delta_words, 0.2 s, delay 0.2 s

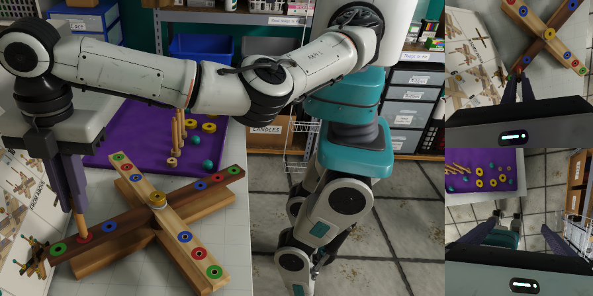R 163 221 1121, 0 100 0, 30 0 96, 128. L -227 412 422, 0 100 0, 99 0 -10, 13. Base. Camera 568, 2 57 82, 100 -3 0

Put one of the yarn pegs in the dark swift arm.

R right 0 L down 7 tipaway 0 close 1 B500500500
